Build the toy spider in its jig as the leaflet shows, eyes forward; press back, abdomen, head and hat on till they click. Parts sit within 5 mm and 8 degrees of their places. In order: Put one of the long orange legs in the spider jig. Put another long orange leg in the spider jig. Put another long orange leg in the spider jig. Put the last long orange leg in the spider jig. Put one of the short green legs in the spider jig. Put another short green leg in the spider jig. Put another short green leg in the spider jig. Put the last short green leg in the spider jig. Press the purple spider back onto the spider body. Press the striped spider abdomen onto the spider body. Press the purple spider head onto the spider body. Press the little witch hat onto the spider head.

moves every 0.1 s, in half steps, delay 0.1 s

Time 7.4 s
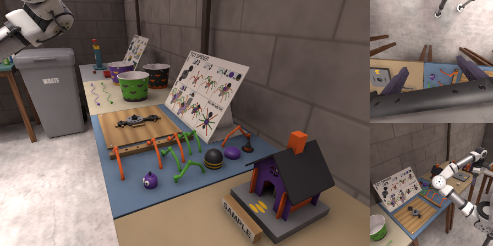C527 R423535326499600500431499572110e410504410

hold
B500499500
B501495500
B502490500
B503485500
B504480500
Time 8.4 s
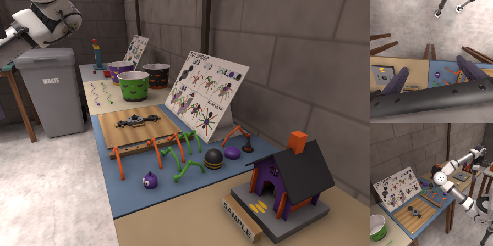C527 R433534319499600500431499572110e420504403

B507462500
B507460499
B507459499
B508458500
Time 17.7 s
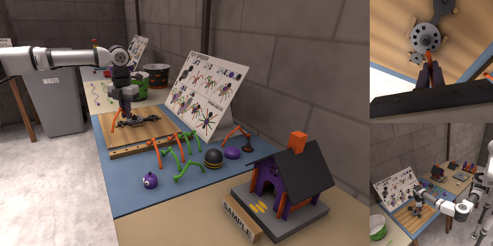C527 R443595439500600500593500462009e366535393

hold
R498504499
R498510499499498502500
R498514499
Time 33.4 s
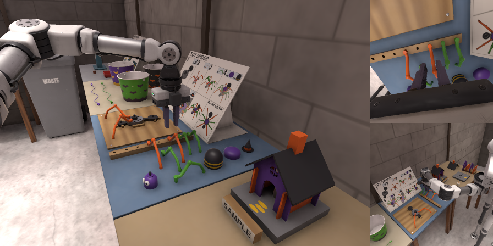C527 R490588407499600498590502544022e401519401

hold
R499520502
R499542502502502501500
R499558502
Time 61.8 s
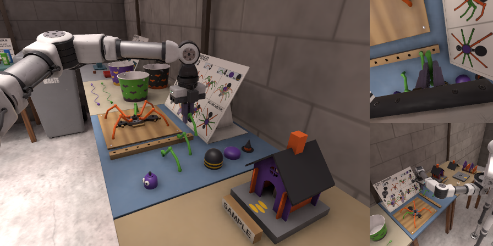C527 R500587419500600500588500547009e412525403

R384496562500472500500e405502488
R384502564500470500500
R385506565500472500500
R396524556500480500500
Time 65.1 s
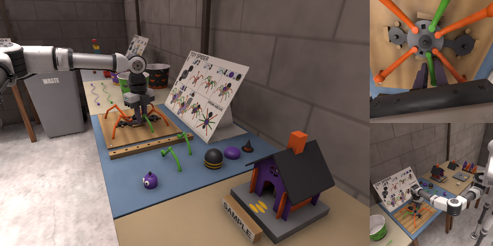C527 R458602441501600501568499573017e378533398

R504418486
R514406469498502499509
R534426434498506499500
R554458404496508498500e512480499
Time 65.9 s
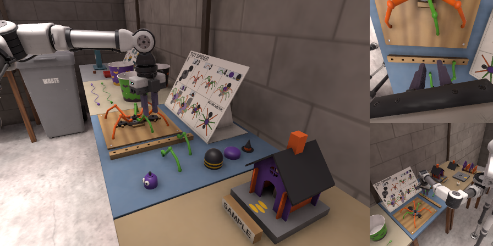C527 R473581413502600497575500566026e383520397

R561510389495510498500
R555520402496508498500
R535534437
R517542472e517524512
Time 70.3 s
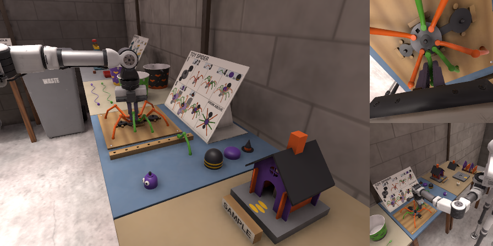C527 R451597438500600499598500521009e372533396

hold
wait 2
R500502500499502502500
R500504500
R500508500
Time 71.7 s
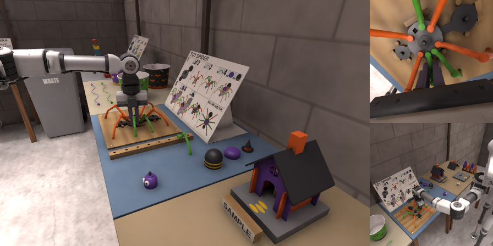C527 R451602438499600498598501520009e372535396

R500500500500500500510
R500500500500500500508
hold
hold
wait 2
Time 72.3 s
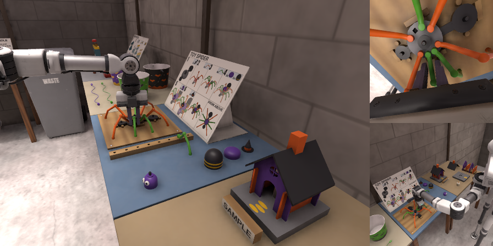C527 R451602438499600498598501520017e372535396

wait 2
R500478500
R500450500
R509422495
R523408488500498500505
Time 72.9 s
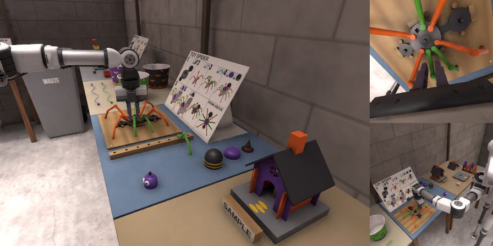C527 R451595438499600498598501521017e372532396

R555424470500494500500
R587454452500488500500
R603482441500484500500
R607496438500480500500
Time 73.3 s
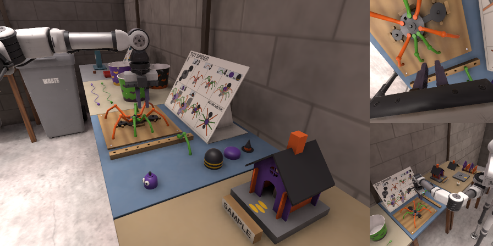C527 R465581430499600499596501527020e380524397

R607500438500480500500e582496522
R607502438500480500500
R602510443500484500500
R589520448501488498500
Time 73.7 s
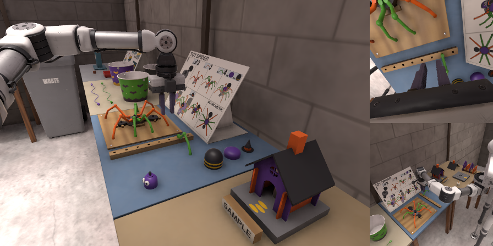C527 R488581417499600499591502541022e398521401

R556534468
R521540487
R503528499
hold
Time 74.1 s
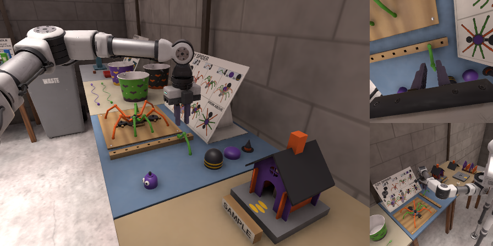C527 R498588411499600499590501544022e409523403

hold
hold
hold
R500520500
R500540500
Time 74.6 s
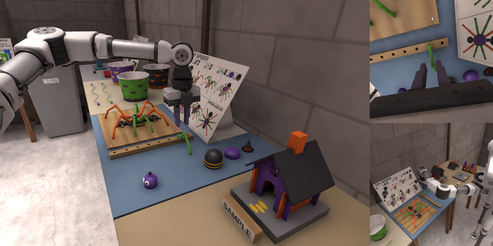C527 R498588411500600499590501544022e409524403

R500556500
R500560500
R499550502
R500534500
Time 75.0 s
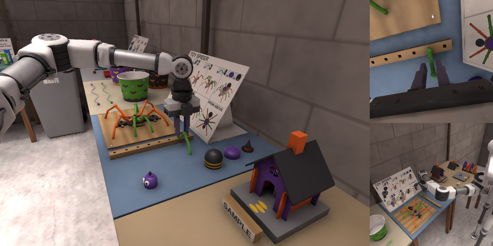C527 R498599411500600499590501544022e409529404

R500516500502500501500
hold
hold
R500500500500500500478
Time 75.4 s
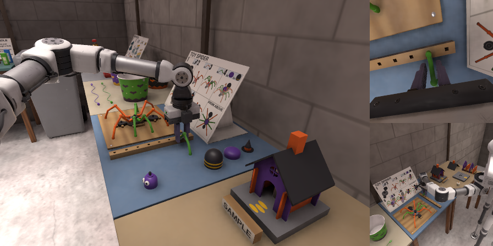C527 R498604411499600500590501544022e410531405

hold
hold
hold
hold
hold
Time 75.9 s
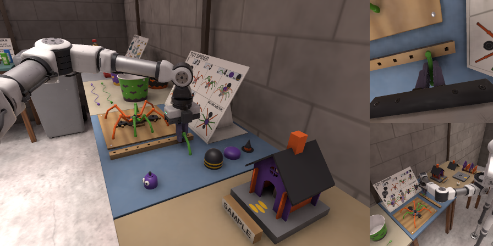C527 R498604411499600500590501544009e410531405

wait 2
R500482500
R500460500
R497430501
R493412506500504500500
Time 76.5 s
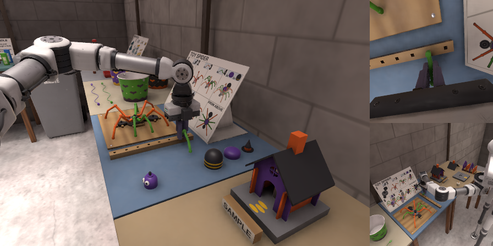C527 R498600411499600500590501544009e410529404

R469414525499526502500
R445430545499550502500e453486492
R433458556498574499500e443510496
R433484557498590499500
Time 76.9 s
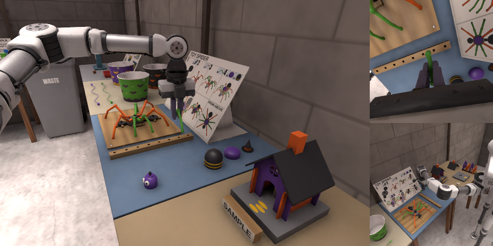C527 R492582416499600500597501526009e404522402

R435496556499598502500
R440500552502598501500
R443500549500598500500
R445500545500598500500
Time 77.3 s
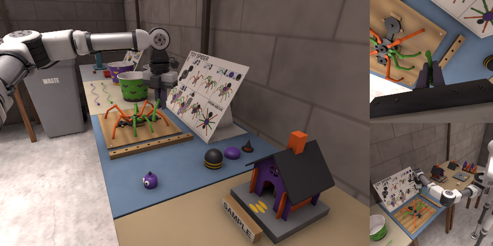C527 R478580428499600499590500457009e393527402

R445502545500600500500
R446500546500600500500
R446500546500598500500
R444500547500598500500
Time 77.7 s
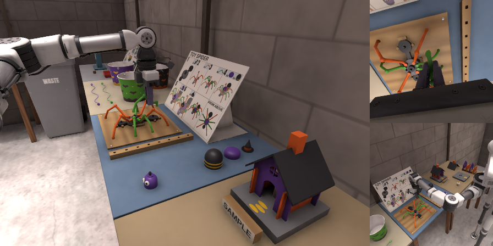C527 R466580438499600499538499407009e385531400

R441500548500598500500
R440502552500600500500
R432506559500598500500
R429518560500592500500
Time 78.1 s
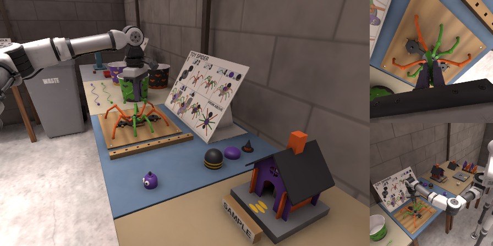C527 R453580449500600499465499406009e380534399

R439548549502566501500
R458574534502536501500
R480574520502514501500
R493558506
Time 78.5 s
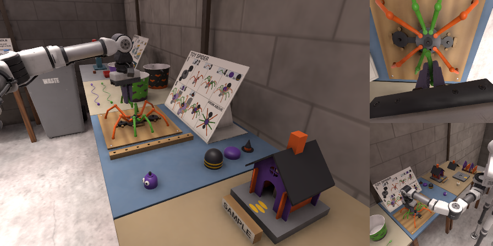C527 R440590459500600499425499434009e376540398

R500532500
R500508500500500500500
hold
hold
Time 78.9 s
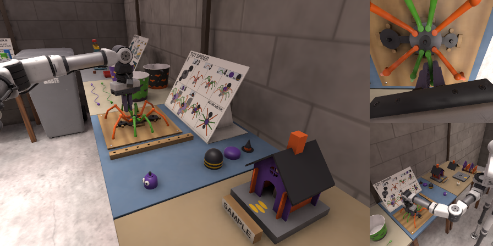C527 R440598460499600499424499435009e375544398

R501502503
R500506504503502499500
R500510504
R499510502
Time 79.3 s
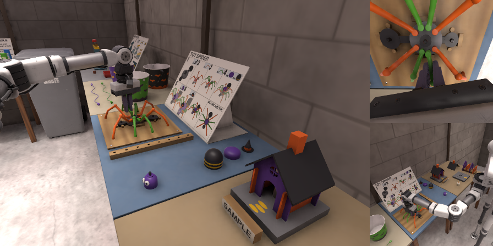C527 R440598461500600500423500436009e375544398

R500512500
R500514500
R500514500
R500510500
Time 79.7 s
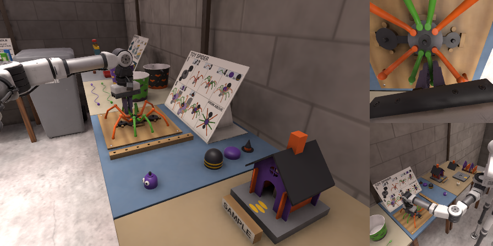C527 R440601461500600500423500436009e375545398

hold
R500502500
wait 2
R500502500500500500510
R500502500500500500508
hold
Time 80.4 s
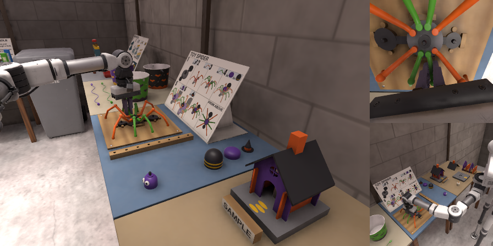C527 R440602461500600500423500436009e375546398

hold
hold
hold
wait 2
R500474500
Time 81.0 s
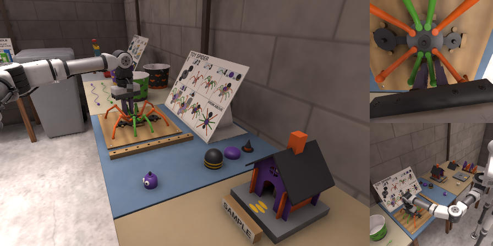C527 R440602461500600500423500436017e375546398

R503448497
R521426487500502500500
R543422473500504500540
R571444453500510500540
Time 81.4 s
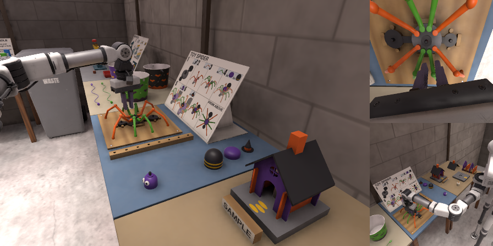C527 R441592460500600500423500436017e376541398

R593474439500516500540e541494516
R606492434498520499540
R607498432498522499540
R608500430500524500538
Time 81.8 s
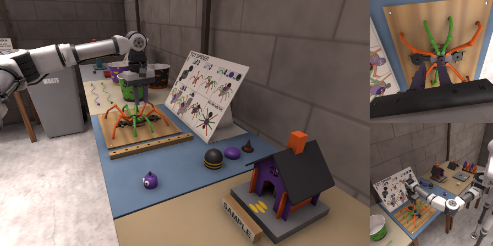C527 R460584448500600500417500445032e384538401

R608502430500526500500
R607502432500526500500
R605500431500526500500
R605498431500528500500
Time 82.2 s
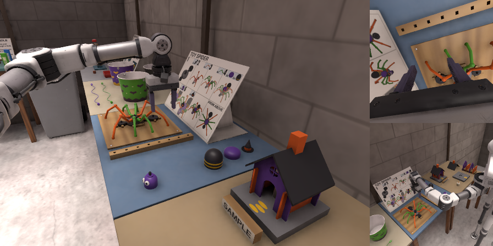C527 R483585433500600500408500462070e399537405

R607500432498528499500
R608500430498526499500
R606500429501526498500
R605500431501524498500
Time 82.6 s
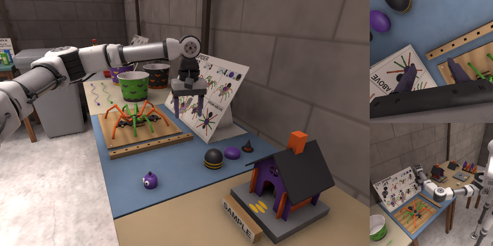C527 R507584418499600500402499481070e419536405

R605500433500522500500
R604502435500518500500
R596506438501514498500
R568514456501510498500
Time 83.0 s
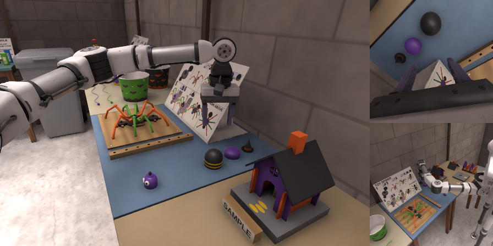C527 R530585403499600500400499498070e441535401

R537522475
R515516491
hold
hold
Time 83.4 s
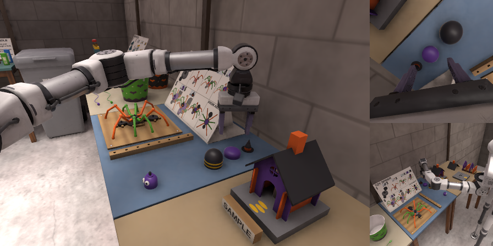C527 R540588397500600500400500502070e450537397

hold
R500500500
hold
R502508501
R501524503
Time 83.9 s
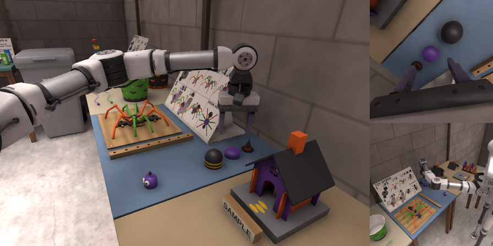C527 R540588397500600500400500502070e450537397

R503544503
R505558504
R503564503e504540502
R501560503
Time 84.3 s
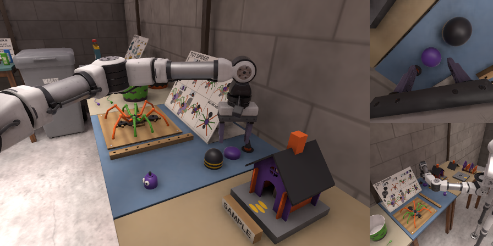C527 R540598397500600500400500502070e450541397

R499550502
R500536500
R500520500
R500508500
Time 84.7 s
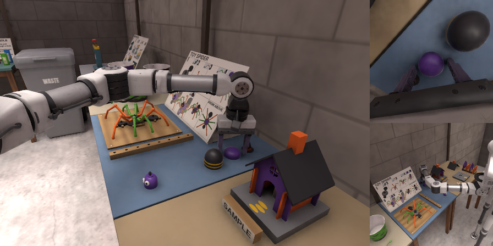C527 R540608397500600500400500502070e450547397

hold
hold
R500500500500500500460
R500500500500500500460
R500500500500500500460
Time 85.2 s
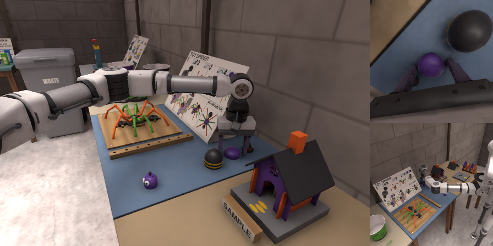C527 R540608397500600500400500502069e450548398

R500500500500500500460
R500500500500500500490
R500500500500500500490
R500500500500500500490
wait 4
R500482500
R500460500
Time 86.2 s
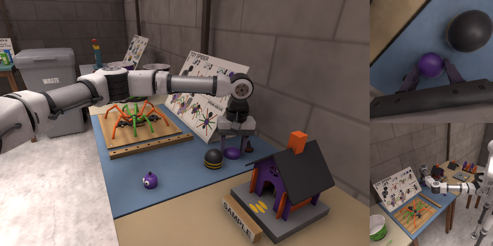C527 R540608397500600500400500502055e450548398

R497430501
R491410505
R462410520498496499500
R430426539498492499500
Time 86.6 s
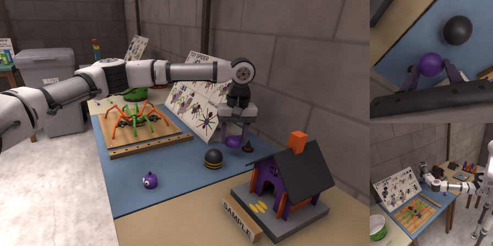C527 R540595398500600501400500502055e450541398

R405458556499490502500
R393486564499486502500
R389498566499484502500
R387500566499482502500
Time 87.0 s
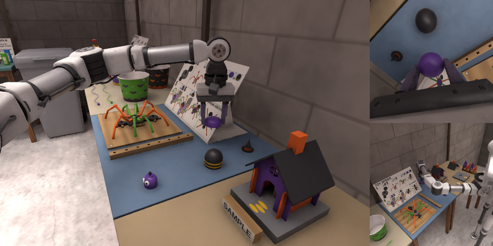C527 R521584409500600500400501494055e431536403

R388500564499480502500
R388500564500478500500
R388500564500480500500
R387500566499480502500e409512492
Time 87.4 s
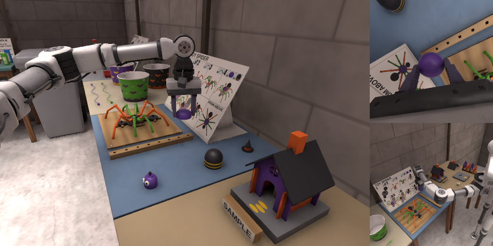C527 R497584423500600500402500479055e409536405

R387500566499480502500e415512488
R388502564499480502500e420506484
R390502565500482500500e428500481
R390504565502484501500e433502479
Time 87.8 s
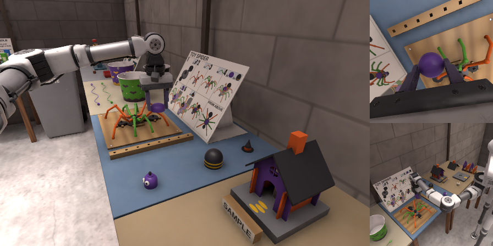C527 R472584437500600499406500465055e390538403

R397518559502488501500
R414534551499492502500
R449546530499496502500
R483548510
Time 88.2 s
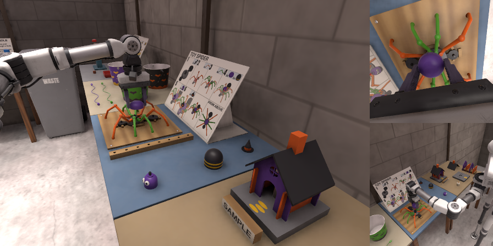C527 R450588450500600499410500456055e377540399

R499532502
hold
hold
hold
